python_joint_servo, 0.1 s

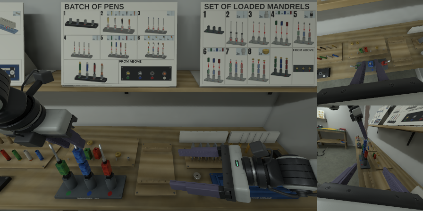R joints 114 52 -143 121 -131 -20 30, 422 -35 1000, 23 91 -34, 97 -24 0, 100. L joints 123 69 -107 132 83 -82 66, 438 277 1058, 46 3 -89, 6 -100 0, 33. Torso joints 374. Base. Head 4 31. Camera 160 6 1367, 85 6 -52, 7 -100 0
right.servo_j([1.996, 0.909, -2.502, 2.120, -2.279, -0.340, 0.531])
right.gripper.move(0.100)
left.servo_j([2.152, 1.209, -1.862, 2.301, 1.457, -1.425, 1.154])
left.gripper.move(0.033)
torso.move(0.374)
base.move(0.000, 0.000, 0.000)
head.move(0.072, 0.542)

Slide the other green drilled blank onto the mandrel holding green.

right.servo_j([1.996, 0.909, -2.502, 2.120, -2.278, -0.339, 0.531])
left.servo_j([2.167, 1.226, -1.832, 2.275, 1.504, -1.425, 1.046])
